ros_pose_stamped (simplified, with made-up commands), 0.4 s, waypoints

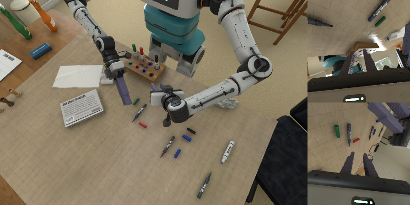R 552 125 972, 45 71 -54, -1 61 79, 32. L 402 176 955, -42 -68 -60, 71 -66 25, 32. Camera 698 436 1598, -31 -31 -90, -61 79 -7
right_pose: {position: {x: 0.5525, y: 0.1246, z: 0.9722}, orientation: {x: 0.097, y: 0.872, z: 0.431, w: 0.212}}
right_gripper: {position: 0.0320}
left_pose: {position: {x: 0.4025, y: 0.1764, z: 0.9552}, orientation: {x: 0.839, y: 0.309, z: -0.351, w: 0.278}}
left_gripper: {position: 0.0317}

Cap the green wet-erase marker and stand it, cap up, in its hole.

right_pose: {position: {x: 0.5202, y: 0.1158, z: 0.9434}, orientation: {x: 0.021, y: 0.975, z: 0.130, w: 0.177}}
left_pose: {position: {x: 0.4663, y: 0.2952, z: 0.9470}, orientation: {x: 0.924, y: 0.240, z: -0.183, w: 0.233}}
